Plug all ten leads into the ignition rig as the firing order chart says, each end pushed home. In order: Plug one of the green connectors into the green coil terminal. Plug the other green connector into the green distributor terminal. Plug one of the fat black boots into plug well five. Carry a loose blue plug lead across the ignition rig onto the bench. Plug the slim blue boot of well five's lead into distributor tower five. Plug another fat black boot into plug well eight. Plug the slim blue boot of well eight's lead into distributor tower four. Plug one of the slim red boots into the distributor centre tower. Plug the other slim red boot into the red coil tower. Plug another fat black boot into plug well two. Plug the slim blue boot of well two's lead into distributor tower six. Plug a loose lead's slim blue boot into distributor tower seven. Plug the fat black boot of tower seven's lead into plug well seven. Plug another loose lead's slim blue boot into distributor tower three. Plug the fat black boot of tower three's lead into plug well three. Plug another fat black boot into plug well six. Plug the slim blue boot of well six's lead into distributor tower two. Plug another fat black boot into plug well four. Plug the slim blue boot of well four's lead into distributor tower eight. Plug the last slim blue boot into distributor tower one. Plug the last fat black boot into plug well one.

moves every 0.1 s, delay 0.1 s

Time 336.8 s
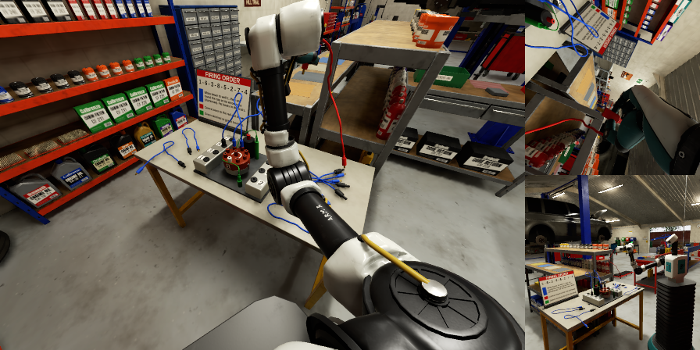C543 R537529402572535559436501577003t519533606i518558608m506546562r490543555l478542551e519581331 E470542

hold
hold
Rt501521488
hold
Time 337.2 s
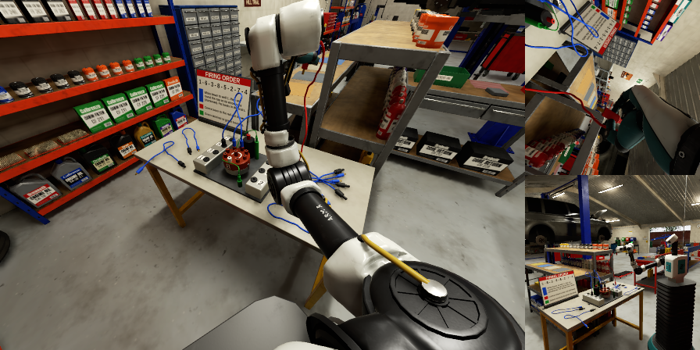C543 R537529402572536559436501577003t519533606i518558608m506546562r490543555l478542551e519581331 E470542

hold
hold
hold
hold
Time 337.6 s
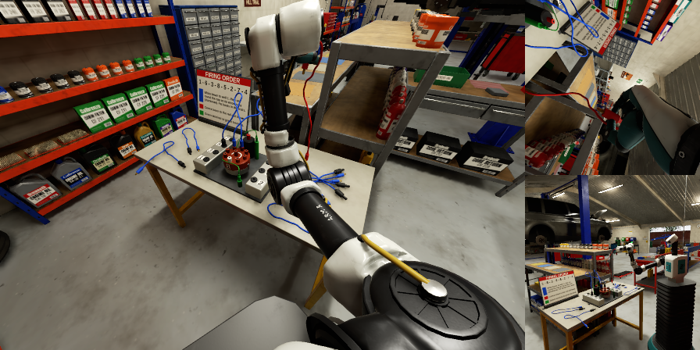C543 R537529402572536559436501577003t518533606i518558608m506546562r490543555l478542551e519581331 E470542

hold
hold
hold
hold
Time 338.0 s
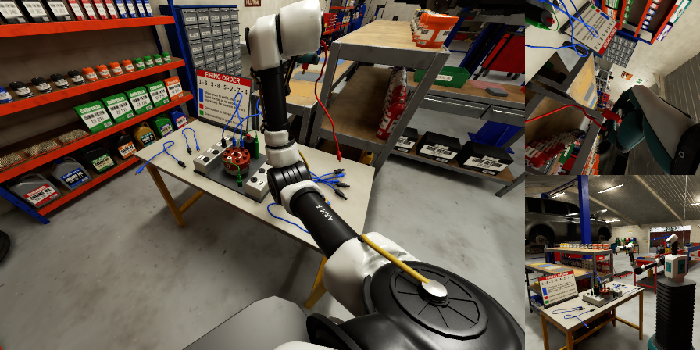C543 R537529402572535559436501577003t518533606i518558608m506546562r490543555l478542551e519581331 E470542

hold
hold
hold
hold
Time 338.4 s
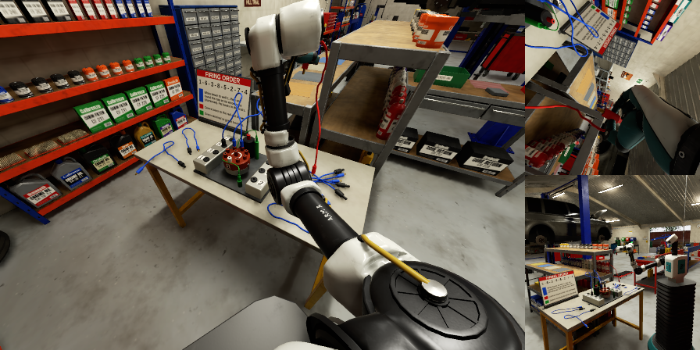C543 R537529402572536559436501577003t518533606i518558608m506546562r490543555l478542551e519581331 E470542

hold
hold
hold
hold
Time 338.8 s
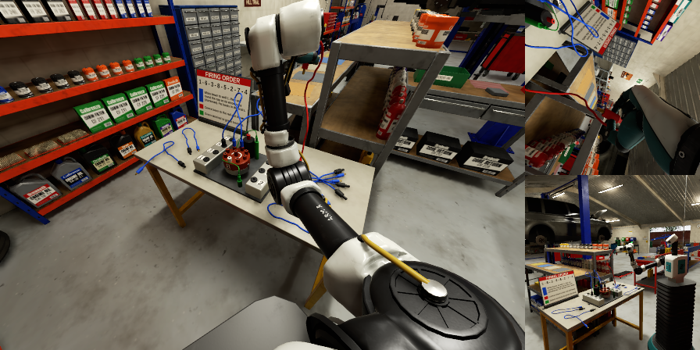C543 R537529402572536559436501577003t518533606i518558608m506546562r490543555l478542551e519581331 E470542

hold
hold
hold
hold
